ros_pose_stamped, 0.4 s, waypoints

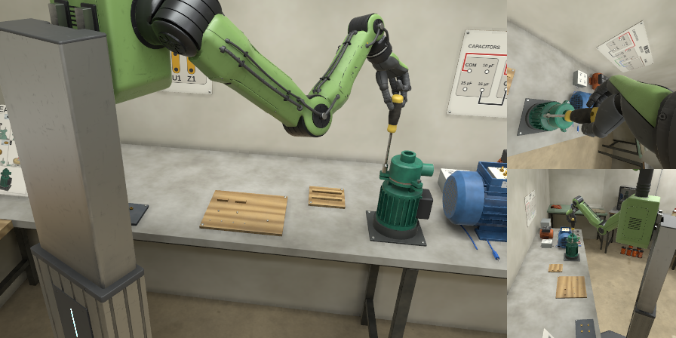R 610 -393 384, -14 -40 -91, 99 -12 -10, 34, tips 15 22 124, 23 71 125, 7 71 125, -10 41 66. Base. Camera -530 -760 767, 72 52 -46, 60 -80 2
pose: {position: {x: 0.6102, y: -0.3927, z: 0.3841}, orientation: {x: 0.723, y: 0.657, z: -0.189, w: 0.103}}
gripper: {position: 0.0343}
thumb: {thumb_x: 0.0146, thumb_y: 0.0218, thumb_z: 0.1244}
index: {index_x: 0.0234, index_y: 0.0712, index_z: 0.1254}
middle: {middle_x: 0.0068, middle_y: 0.0711, middle_z: 0.1252}
ring: {ring_x: -0.0100, ring_y: 0.0405, ring_z: 0.0656}
base: {forward: 0.0000, left: 0.0000, turn_left: 0.000}

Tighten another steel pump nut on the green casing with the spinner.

pose: {position: {x: 0.6087, y: -0.3908, z: 0.3841}, orientation: {x: 0.592, y: 0.736, z: -0.245, w: 0.219}}
gripper: {position: 0.0341}
thumb: {thumb_x: 0.0148, thumb_y: 0.0221, thumb_z: 0.1244}
index: {index_x: 0.0239, index_y: 0.0706, index_z: 0.1254}
middle: {middle_x: 0.0068, middle_y: 0.0708, middle_z: 0.1252}
ring: {ring_x: -0.0100, ring_y: 0.0401, ring_z: 0.0654}
